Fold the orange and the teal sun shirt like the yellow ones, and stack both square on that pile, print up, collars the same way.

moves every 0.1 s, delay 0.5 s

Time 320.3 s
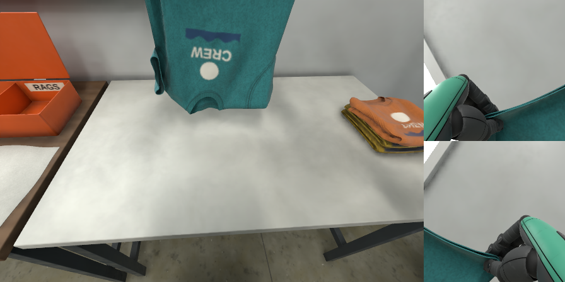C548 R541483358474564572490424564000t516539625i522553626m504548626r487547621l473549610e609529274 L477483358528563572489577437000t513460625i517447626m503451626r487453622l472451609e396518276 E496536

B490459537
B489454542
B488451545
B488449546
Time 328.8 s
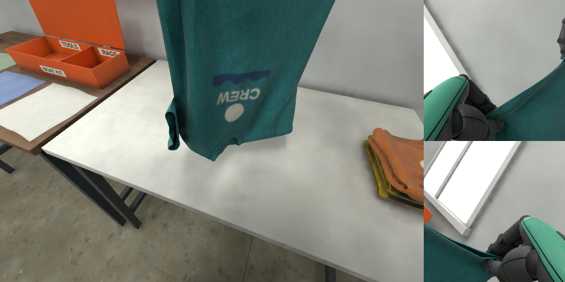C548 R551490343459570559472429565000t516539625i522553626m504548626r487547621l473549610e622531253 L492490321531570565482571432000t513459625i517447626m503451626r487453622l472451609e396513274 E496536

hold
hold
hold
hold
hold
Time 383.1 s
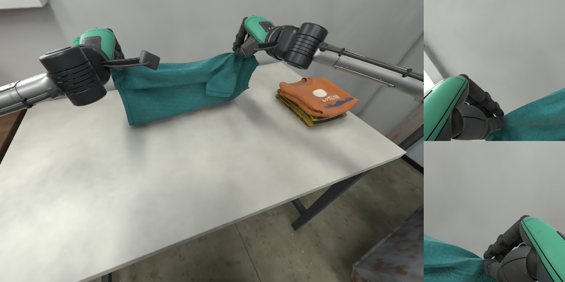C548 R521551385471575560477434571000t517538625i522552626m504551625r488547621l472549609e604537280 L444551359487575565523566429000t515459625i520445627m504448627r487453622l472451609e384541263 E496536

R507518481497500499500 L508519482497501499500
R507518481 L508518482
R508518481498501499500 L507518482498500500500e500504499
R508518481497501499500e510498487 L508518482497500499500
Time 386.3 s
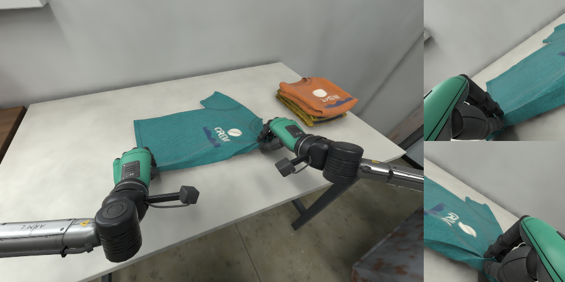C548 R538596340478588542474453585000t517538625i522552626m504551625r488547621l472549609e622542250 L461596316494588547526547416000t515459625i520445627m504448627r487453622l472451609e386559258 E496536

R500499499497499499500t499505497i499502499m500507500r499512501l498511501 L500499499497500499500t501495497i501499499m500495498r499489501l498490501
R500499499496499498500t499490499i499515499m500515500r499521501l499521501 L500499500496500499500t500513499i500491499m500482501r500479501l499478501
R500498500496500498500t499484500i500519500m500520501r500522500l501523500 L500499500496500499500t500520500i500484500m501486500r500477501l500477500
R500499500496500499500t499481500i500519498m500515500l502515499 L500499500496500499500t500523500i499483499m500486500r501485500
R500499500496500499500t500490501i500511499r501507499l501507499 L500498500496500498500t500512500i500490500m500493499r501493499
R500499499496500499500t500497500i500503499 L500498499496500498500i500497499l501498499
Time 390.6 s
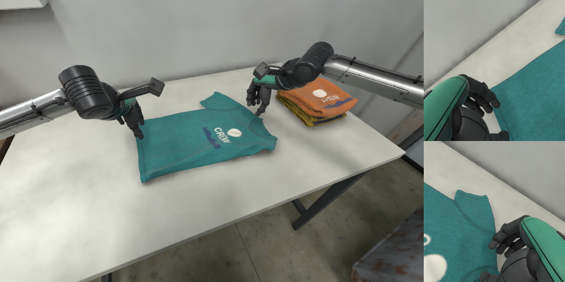C547 R534586368490599501473496596035t515522624i521572625m504572625r488572622l472574609e602539281 L449587343506600506527504404035t515478625i521428625m504428626r488428622l472426609e386548264 E496536

hold
hold
hold
hold
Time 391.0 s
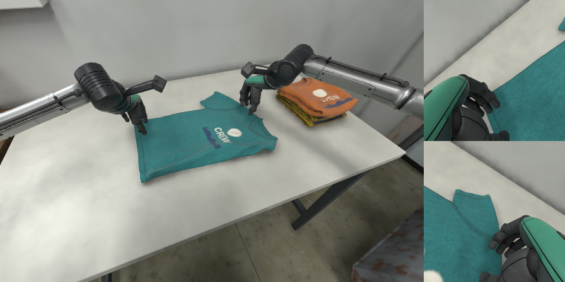C548 R530591374490599497474500597035t515522624i521572625m504572625r488572622l472574609e596540286 L448592351507600502527500404035t515478625i521428625m504428626r488428622l472426609e389549267 E496536

R500504500 L500503500
R500507501 L501507499
R499509502e497500502 L501509499
R499509502 L500509499
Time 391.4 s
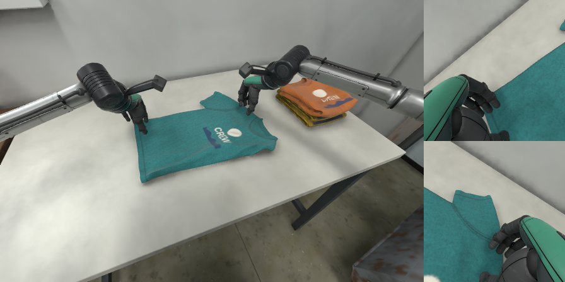C547 R530591375490599497474500596035t515522624i521572625m504572625r488572622l472574609e595540287 L448592352507600502526500404035t515478625i521428625m504428626r488428622l472426609e389550268 E496536

R499509502 L500509499
R499510502 L500509499
R499509502 L500508500
R499509501 L500508500
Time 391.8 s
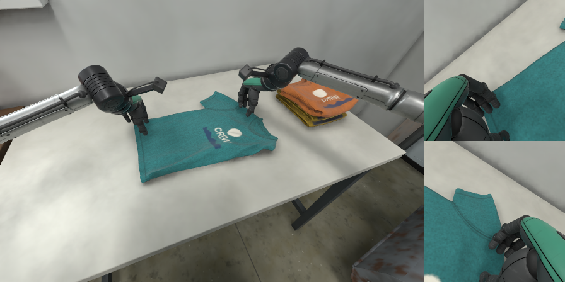C547 R530594375490599497474500596035t515522624i521572625m504572625r488572622l472574609e595541287 L448594352507600502526500404035t515478625i521428625m504428626r488428622l472426609e390550267 E496536

R500506501 L500505499
hold
R500499500
hold
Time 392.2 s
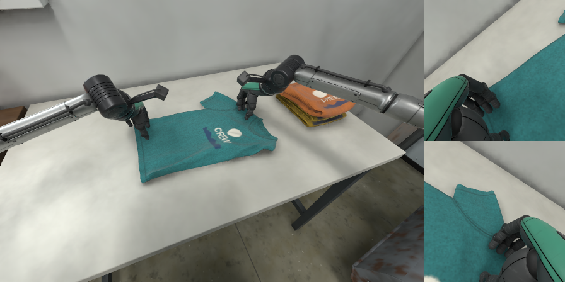C547 R529598376490599497474500596035t515522624i521572625m504572625r488572622l472574609e594542287 L448598352507600502526500404035t515478625i521428625m504428626r488428622l472426609e390552267 E496536

L500500500
hold
hold
R500501499 L500502500
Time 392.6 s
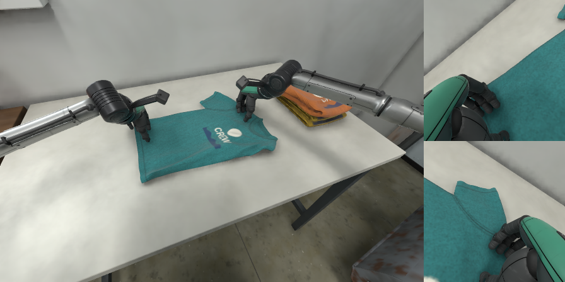C547 R529600376490599497474500596035t515522624i521572625m504572625r488572622l472574609e593543288 L448600351507600502526500404035t515478625i521428625m504428626r488428622l472426609e390553267 E496536

R500503499 L501503500
R500504500 L501503499
R500503500 L500503499
R500504499m500500501 L500504500
L500504500
R500504500 L500504500
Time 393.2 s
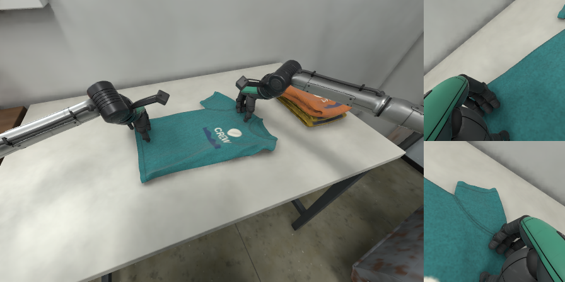C547 R529601376490599497474500596035t515522624i521572625m504572625r488572622l472574609e593543287 L448601352507600502526500404035t515478625i521428625m504428626r488428622l472426609e390553267 E496536

hold
hold
R500505499m500501501
hold
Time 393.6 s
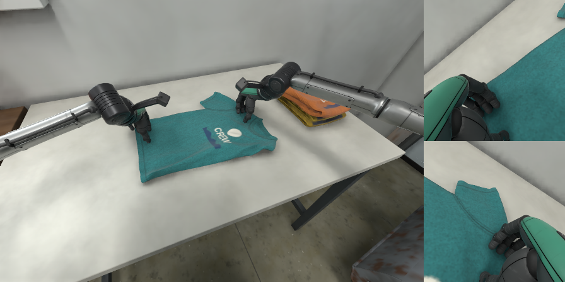C547 R529601377490599498474499596035t515522624i521572625m504571625r488572622l472574609e593544288 L448601352507600503526501404035t515478625i521428625m504428625r488428622l472426609e390553267 E496536

Lt499500499
hold
Rm499502501
hold
Rm499502502 Lr500501500l500501500
Rt500505500i500496500m500496501r500495500l500495500 L500504500t501494500i500503500m500501500r500505500l500505500
Lt501486498i500507499m500503499
Ri500496500m500495500r500495500l500495500 Lt502481496i500510498m500505499
Rt500504500i500496500m500495500r500495500l500495500 Lt501483496i500509498m500506499r500503500l500503500
Rt500504500i500496500r500495500l500495500 L500504500t501489497i500507499m500505500r500504500l500504500
Rt500504500i500496500m500496501r500495500l500494500 Lt500494498i500506499m500505500r500505500l500505500
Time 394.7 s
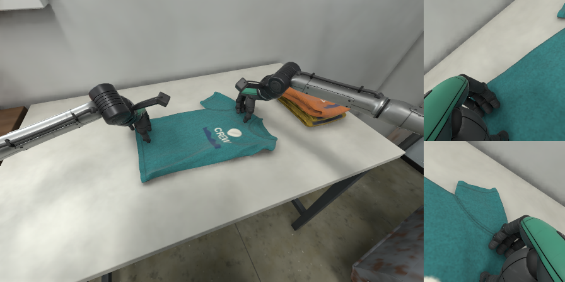C547 R529601377490599498474499596034t515522624i521571625m504571625r488571622l472573609e593544288 L448601352507600503526501404034t515478624i521428625m504428625r488429622l472427609e390553267 E496536

Rt500504500i500496500m500497501r500495500l500494500 L501503499499500500500t500496499l500504500
Rt500504500i500496500m500497501r500495500l501494500 L501504499t500496499i499505499m500504500r500504500l500504500
Rt500504500i500496500m500496501r500495500l501494500
Rt500505500i500495500m500496501r500495500l500494500 L500504500t500496499i500505499m500502501r500503500l500503500
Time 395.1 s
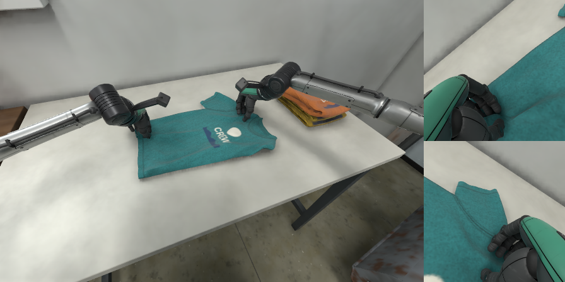C547 R529601377490599498474499596023t515527624i521565625m504564624r488564622l472566609e593544288 L448602352507600503526501404007t517459620i521439623m504435623r488434622l472432609e390553267 E496536

Rt499505500i500495500m500496501r500495500l500494500 Lt500495499i500505499m500502501
Rt499505500i500495500m500496501r500495500l500494500 Li500506499m500502501r500502500l500502500
R500505500t500505500i500495500m500496501r500495500l500494500 Lt500494498m500502500r500502500l500502500
Rt500506500i500495500m500496501r500495500 Lt500493497i500507498m500503500r500502500l500503500
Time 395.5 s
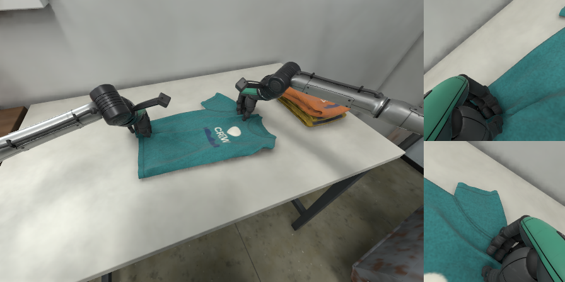C547 R529601377490599498474499596014t516531624i521561625m504560625r488558622l473559609e593544288 L448602352506600503526501404001t517457620i520441623m504440623r488440621l472437609e390553267 E496536

Rt500507500i500494500m500496501r500495500 Lt500492497r500502500
Rt500505499i500494499m500495500 Li500507498
Rt500503499i500493498m500501500 Li499508498m500502500r500502500
Rt501514496i499493498m500497499 Ll501501500
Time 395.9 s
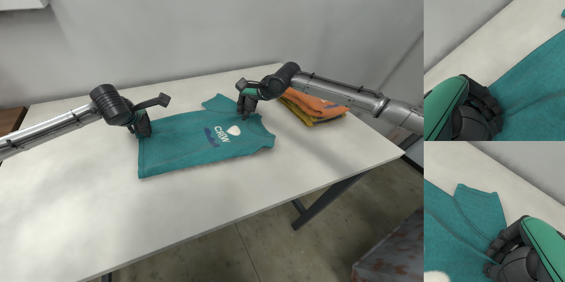C547 R529601377490599498474499596004t515536625i521555626m504553625r488552622l472552610e593544288 L448602352507600503526501404000t516457621i521442624m504442623r488442621l472440609e390553267 E496536

R501505499t502522493i499490496m500496498 Lt501491497m500503500
Rt502528490i498487495m501494498 L500504500i500508497l500501500
Rm501493497 Lt501490496r500501500l500501500
Li500509497m500503499l500502500
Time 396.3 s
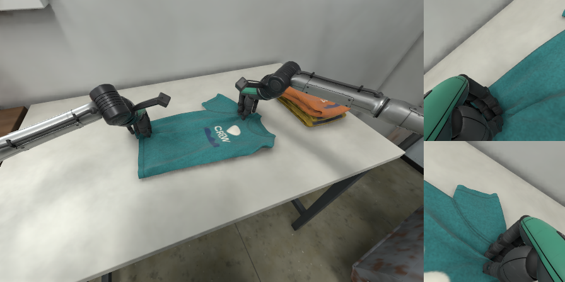C547 R529601377490599498474499596001t515535626i522552626m504551626r488548622l472549610e593544288 L448602352507600503526501404000t516457621i521442624m504443623r488444621l472442609e390553267 E496536

R500505500 Lr500501500
Lt501490496
hold
Lt501489496r500501500
hold
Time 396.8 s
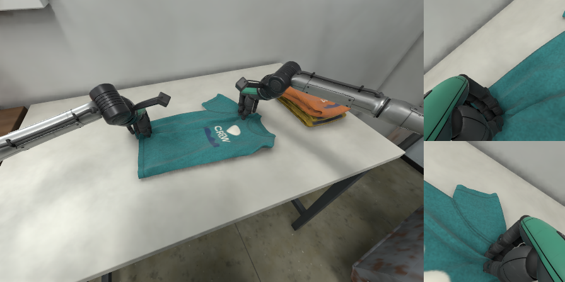C547 R529601377490599498474499596000t515537626i521553626m504551626r488548622l472549610e593544288 L448601352507600503526501404000t516457621i521443625m504444624r488446621l472444609e390553267 E496536

R500504499 L500503499
R501501498499500499500 L500500498i499510497m500503499
R501499497499499499500 L500497497499499499500
R501496496 L500494497m500504499
R502494496500499500500 L500492497500499499500t501488495r500501500l500501500
R502493496500499499500 L501491497500499499500
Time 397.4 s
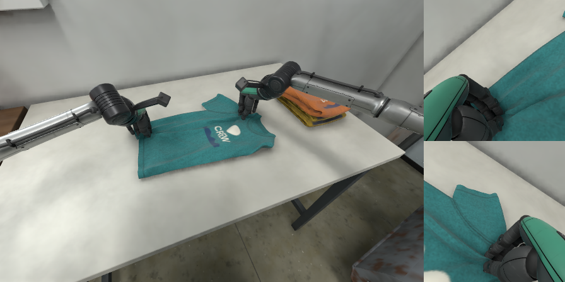C547 R529601377490599498474499596000t515537626i521553626m504551626r488548622l472549610e593544288 L448601352507600502526501404000t517457621i521442625m504444624r488447621l473445609e390553267 E496536

R501492495 L501491495500499500500i500511496
R502491493501499500500 L501491493501499500500
R503490491 L502490491m501503499r500501500
R503489490501500501500 L503490490502500501500
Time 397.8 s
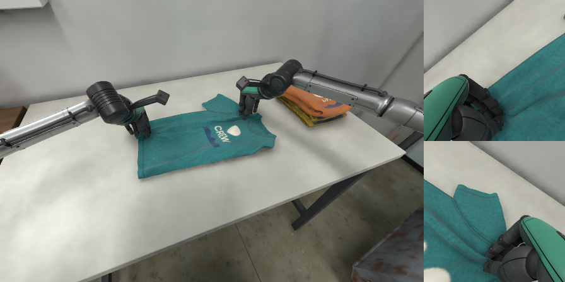C547 R530599375491600497473500596000t515538626i521553626m504552626r488548622l472549610e595543287 L449599350508600502528500404000t516457622i520443625m504445624r488447621l473445609e389553266 E496536

R503489490501500501500 L503489490
R502490491502500500500 L503490490501500501500l500501500
R502490491502500500500 L503490491501500500500
R503489491501500501500 L503490491502500500500
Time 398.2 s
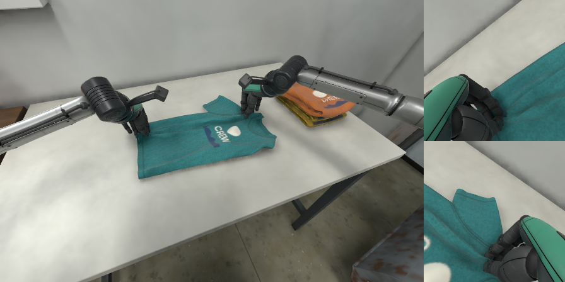C547 R530595372492600498471499596000t515538626i521553626m504552626r488548622l472549610e597541285 L449595347508600503529500404000t516457622i521443625m504445624r488448621l473446609e388552265 E496536

R503491493501500501500 L502492493
R501496496 L501496496
hold
hold
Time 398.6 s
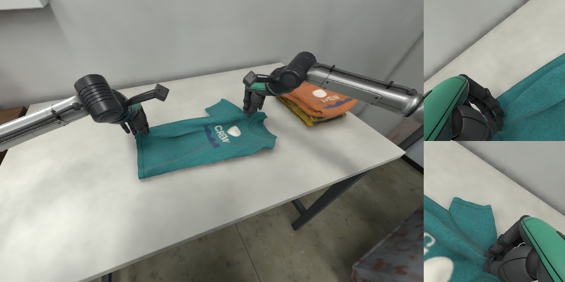C547 R531591368491600501472497596000t515538626i521553626m504552626r488548622l472549610e601540282 L450591344507600506529503404000t516457622i521444625m504445624r488449621l472447609e387551264 E496536

hold
hold
hold
hold
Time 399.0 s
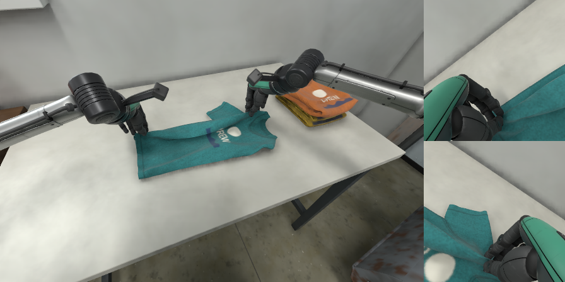C547 R532589366490599502472495596000t515538626i521553626m504552626r488548622l472549610e603540280 L451588342507600507529505404000t516457622i521444625m504445624r488449621l472447609e386550263 E496536

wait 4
R502494494 L501494495
R504488489 L503488489501500501500
R504485487501500500500 L504485486
R504486487 L504486487
R504486487 L504487488
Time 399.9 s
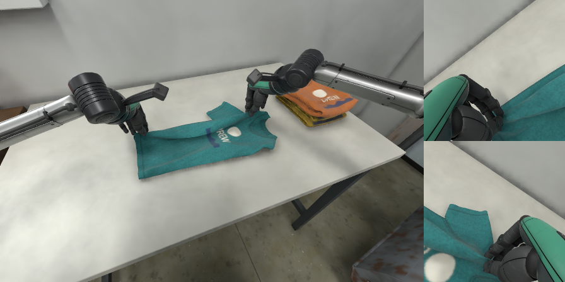C547 R532589366490600502472495596000t515538626i521553626m504552626r488548622l472549610e603540280 L451589342507600507529504404000t516457622i521444625m504445624r488449621l472447609e386550263 E496536

R504486487500500500500 L504487487500501500500
R504486487 L503486487
R504486487501499500500 L503486487501500500500
R504486487 L504486487e498492501
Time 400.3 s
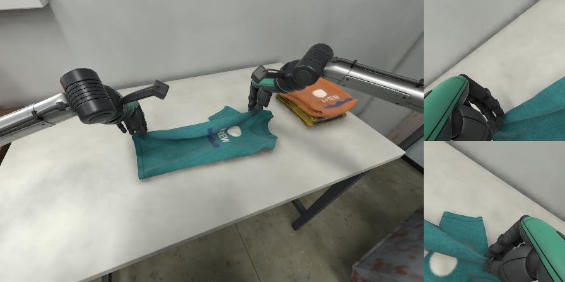C547 R534583361490599503472494596000t515538626i521553626m504552626r488548622l472549610e607538277 L452583337506599508529506404000t516457622i521444625m504445624r488449621l472447609e385549263 E496536

R504486487e508492491 L504486487
R504486487 L504487487
R504485487499500500500 L504487487499500500500
R504487487 L504486487
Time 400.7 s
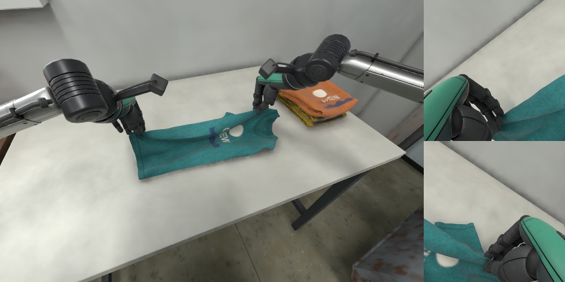C547 R535577356490599504471493596000t515538626i521553626m504552626r488548622l472549610e610536273 L454577331506599509528507404000t516456622i521444625m504445624r488449621l472447609e384547262 E496536

R504487487498500499500 L504486487498500500500
R504487487 L504487487
R504487487 L504487487
R504486487499500500500 L504486487499500500500
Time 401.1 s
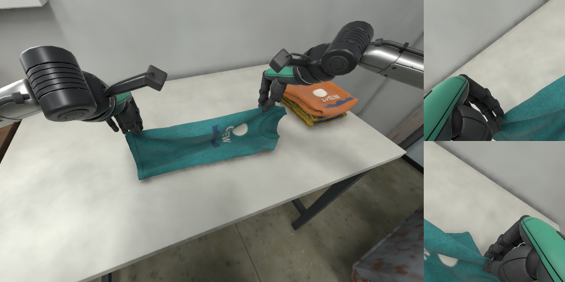C548 R537571350490599504471493596000t515538626i521553626m504552626r488548622l472549610e614533269 L456571325506599509529507404000t516456622i521444625m504445624r488449621l472447609e384544262 E496536

R504487488498500500500 L503487487498500500500
R502492492 L502492492
hold
hold
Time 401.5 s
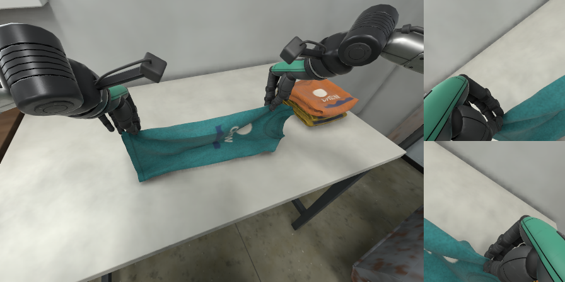C548 R539565344491600502471495596000t515538626i521553626m504552626r488548622l472549610e616531266 L458565320507600507529505404000t516456622i521444625m504445624r488449621l472447609e384542263 E496536

hold
hold
hold
hold
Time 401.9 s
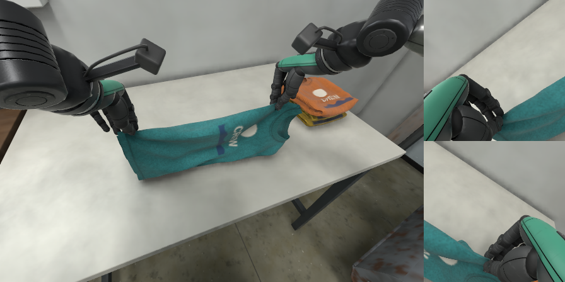C548 R540562341490600501471497596000t515538626i521553626m504552626r488548622l472549610e617530264 L458562316507600506529504404000t516456622i521444625m504445624r488449621l472447609e385541264 E496536

hold
hold
hold
hold
